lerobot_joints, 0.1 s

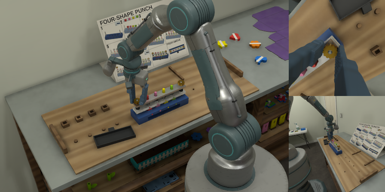R joints -3 24 113 0 42 69, 517 27 111, 0 0 -100, 91 41 0, 28. Torso joints 191. Base. Camera -482 761 1174, 60 -47 -65, -64 -77 -4
{"j1.pos": -3.0, "j2.pos": 24.1, "j3.pos": 113.5, "j4.pos": 0.3, "j5.pos": 42.3, "j6.pos": 68.6, "grip.pos": 31, "t1.pos": 190.8, "forward.pos": 0.0, "left.pos": 0.0, "turn_left.pos": 0.0}

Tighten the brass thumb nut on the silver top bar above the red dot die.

{"j1.pos": -3.0, "j2.pos": 24.2, "j3.pos": 113.2, "j4.pos": -0.4, "j5.pos": 42.7, "j6.pos": 81.1, "grip.pos": 0, "t1.pos": 190.8, "forward.pos": 0.1, "left.pos": 0.0, "turn_left.pos": 0.0}
